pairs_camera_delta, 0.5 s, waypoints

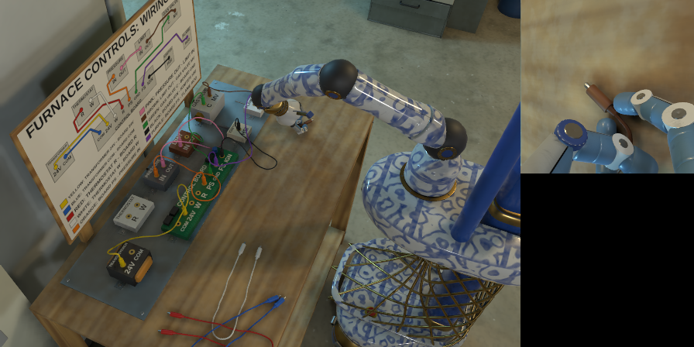R 145 -174 1715, 54 22 81, -64 73 23, 24, tips 0 28 103, 14 7 146, -14 7 146. Base. Camera 2071, 1 -63 -77

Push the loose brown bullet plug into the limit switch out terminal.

position x=+2 y=+1 z=+3 rotation rx=+0.0 ry=+0.1 rz=+0.0 grip=-14 thumb thumb_x=+0 thumb_y=+0 thumb_z=+0 index index_x=-18 index_y=-11 index_z=-11 middle middle_x=+17 middle_y=-12 middle_z=-11 | base forward=+0 left=+0 turn_left=+0.0
